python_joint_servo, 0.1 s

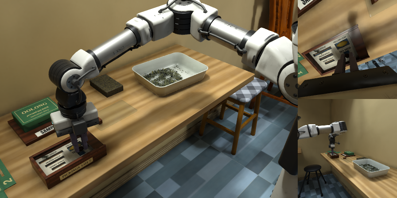R joints -13 101 -103 94 -80 76 102, 520 464 833, 0 1 -100, 6 -100 -1, 13. Torso joints 595. Base. Camera -69 535 1375, 74 -36 -57, -44 -90 -1
arm.servo_j([-0.229, 1.755, -1.794, 1.649, -1.403, 1.332, 1.781])
arm.gripper.move(0.013)
torso.move(0.595)
base.move(0.000, 0.000, 0.000)

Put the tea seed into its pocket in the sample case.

arm.servo_j([-0.232, 1.743, -1.808, 1.647, -1.417, 1.320, 1.782])
arm.gripper.move(0.011)
